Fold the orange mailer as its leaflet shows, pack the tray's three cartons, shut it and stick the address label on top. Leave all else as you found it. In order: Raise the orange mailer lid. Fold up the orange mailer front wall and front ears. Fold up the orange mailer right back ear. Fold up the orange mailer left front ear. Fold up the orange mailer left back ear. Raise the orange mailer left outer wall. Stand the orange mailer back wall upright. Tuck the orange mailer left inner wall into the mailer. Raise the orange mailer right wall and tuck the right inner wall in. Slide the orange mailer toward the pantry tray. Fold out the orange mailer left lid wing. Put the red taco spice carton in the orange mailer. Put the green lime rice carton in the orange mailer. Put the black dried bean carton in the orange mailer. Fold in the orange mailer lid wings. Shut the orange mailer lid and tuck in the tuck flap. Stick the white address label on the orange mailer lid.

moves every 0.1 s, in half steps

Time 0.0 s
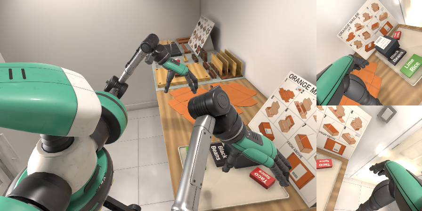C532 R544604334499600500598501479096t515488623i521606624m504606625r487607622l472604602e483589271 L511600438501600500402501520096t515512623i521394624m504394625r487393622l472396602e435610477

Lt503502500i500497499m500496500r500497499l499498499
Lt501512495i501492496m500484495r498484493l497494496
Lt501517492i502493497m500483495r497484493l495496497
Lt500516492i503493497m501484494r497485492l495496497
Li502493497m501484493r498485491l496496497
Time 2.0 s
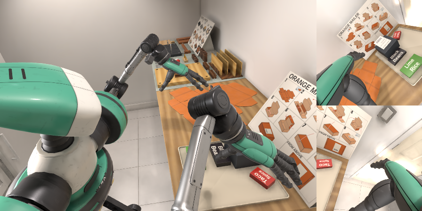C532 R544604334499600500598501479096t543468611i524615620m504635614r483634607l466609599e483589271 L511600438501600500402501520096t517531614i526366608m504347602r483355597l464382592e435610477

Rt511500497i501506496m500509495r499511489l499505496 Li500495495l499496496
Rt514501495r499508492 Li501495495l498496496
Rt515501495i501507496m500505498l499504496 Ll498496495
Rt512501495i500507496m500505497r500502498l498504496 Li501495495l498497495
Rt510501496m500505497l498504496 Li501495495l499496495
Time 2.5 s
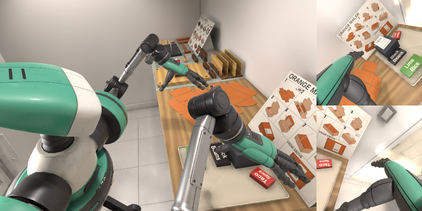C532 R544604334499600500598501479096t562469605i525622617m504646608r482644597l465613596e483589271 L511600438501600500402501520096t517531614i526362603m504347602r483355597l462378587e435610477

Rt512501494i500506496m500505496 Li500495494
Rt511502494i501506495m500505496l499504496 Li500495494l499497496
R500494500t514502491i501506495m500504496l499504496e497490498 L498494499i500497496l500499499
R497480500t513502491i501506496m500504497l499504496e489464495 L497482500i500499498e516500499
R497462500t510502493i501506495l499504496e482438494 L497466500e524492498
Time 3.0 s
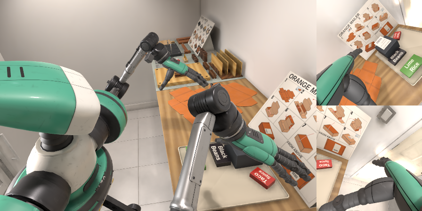C532 R544601334499600500598501479096t581472594i525628612m504653602r482645597l465615595e482586270 L511598438501600500402501520096t517531614i526357597m504347602r483355597l461375583e436610477

R494448501500500497500t510503492i501506495e478422496 L497450500500500497500e521476498
R497442500t511503491i500505495l498504496e478420499 L497442500e521464498
R498444499t510503492i501508493m500500499l498504496e480426503 L498444499e520460500
R501452498t508503492i501508492l498504496e485438504 L501452498e516462499
R501466498t510503488i501508492m500500499l499504496e488452503 L501464498e506466499
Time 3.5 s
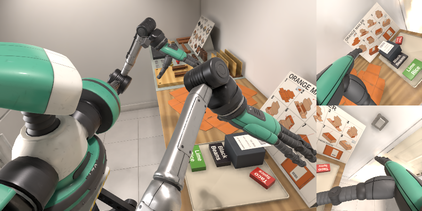C532 R544588334500600499598500479096t596478582i526639603m504653602r482645597l463619591e477567271 L510585438502600499402502520096t517531614i526357597m504347602r483355597l461375583e441601476

R501464498t510503486i500505494l499504496e489452502 L501462498e504466498
R500458500t508504489l499504495e488446503 L500460500e504462498
R500458500t508504488i500505494l499504495e488446503 L500460500e507462498
R500464500t506504491m500500501e490454503 L500464500e507466498
R502466501t506504492i501504495l499503496e490456503 L501464498502500501500e510468497
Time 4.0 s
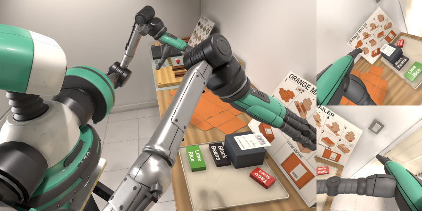C532 R544578334500600499598500479096t610485564i527644596m504654601r482645597l462624585e474555271 L510575438502600500402502520096t517531614i526357597m504347602r483355597l461375583e443592476

R503466500t506505489e490452503 L503464500e511470495
R501472498500500503500t506505489e492452501 L503472500e508478493
R501486498t506504486e493466500 L500484500e510494490
Rt505505486 L498496499
Rt504504483
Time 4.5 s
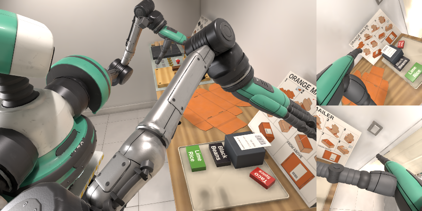C532 R544574334499600500598501479096t619498548i527645596m504654602r482645597l461625583e472545272 L510571438501600500402501520096t517531614i526357597m504347602r483355597l461375583e445588474

Rt503502481 L503500500
Rt502503487
Rt501502493
B500501500
Rt500500499 B499504501
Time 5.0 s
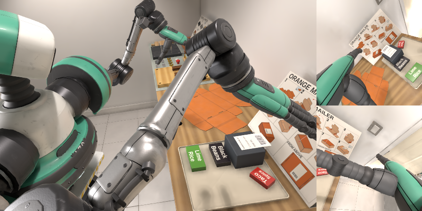C532 R544574334499600500598501479096t622501532i527645596m504654602r482645597l461625583e473546272 L511570438501600500402501520096t517531614i526357597m504347602r483355597l461375583e445588474

B498508503
B496512504
B496516505
B495520506
B494524507
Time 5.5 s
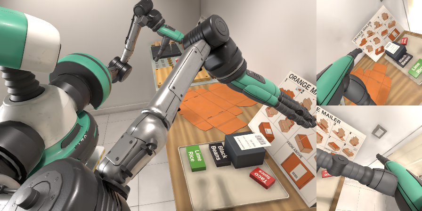C532 R544574344499600500598501481096t622501532i527645596m504654602r482645597l461625583e473546279 L509570447501600500402501518096t517531614i526357597m504347602r483355597l461375583e443588482

B492527508
B492531509
B491534511
B490537511
B489539512
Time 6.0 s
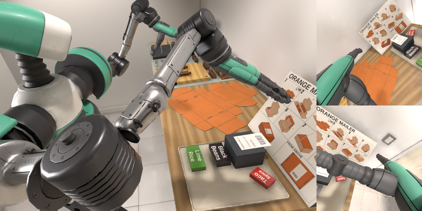C532 R543574366499600500599501484096t622501532i527645596m504654602r482645597l461625583e475546298 L504570468501600500401501515096t517531614i526357597m504347602r483355597l461375583e438588499

B489541513
B488544514
B487546514
B487548514
B487549515
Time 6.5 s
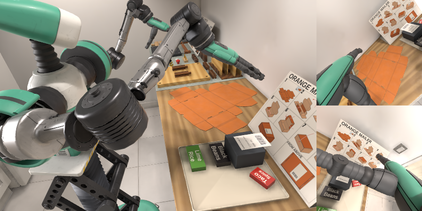C532 R541574397499600500599501489096t622501532i527645596m504654602r482645597l461625583e475546324 L497570496501600500400501510096t517531614i526357597m504347602r483355597l461375583e429588523

B486550515
B486551516
B486551516
B486551516
B486551516
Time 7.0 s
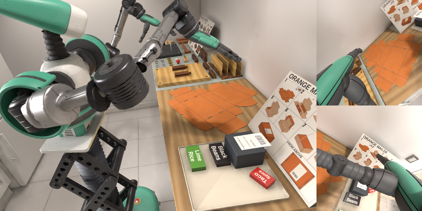C532 R536574431499600499600501495096t622501532i527645596m504654602r482645597l461625583e475546355 L487570528501600500400501504096t517531614i526357597m504347602r483355597l461375583e417588551

B486551516
B486550515
B486549515
B487548514
B488546514
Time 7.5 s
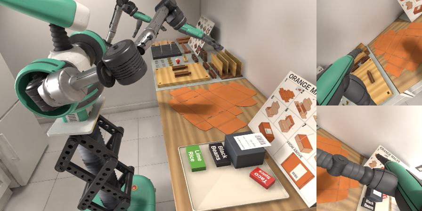C532 R529574463499600499600501500096t622501532i527645596m504654602r482645597l461625583e473546384 L475570557501600500400501499096t517531614i526357597m504347602r483355597l461375583e404588577

B488544513
B489541513
B489539512
B490536512
B491534511
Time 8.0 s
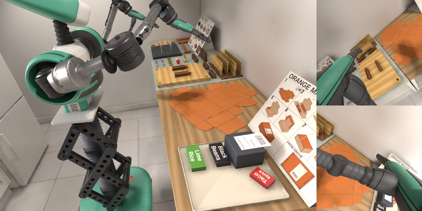C532 R523574489499600499600501504096t622501532i527645596m504654602r482645597l461625583e470546408 L464570581501600500400501494096t517531614i526357597m504347602r483355597l461375583e393588598

B492530509
B493527508
B494523507
B495520506
B496516505
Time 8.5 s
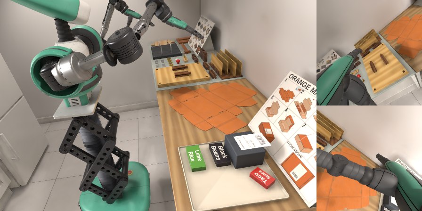C532 R519574505499600499600501507096t622501532i527645596m504654602r482645597l461625583e467546424 L458570595501600500400501492096t517531614i526357597m504347602r483355597l461375583e385588611

B497512504
B498508502
hold
hold
hold
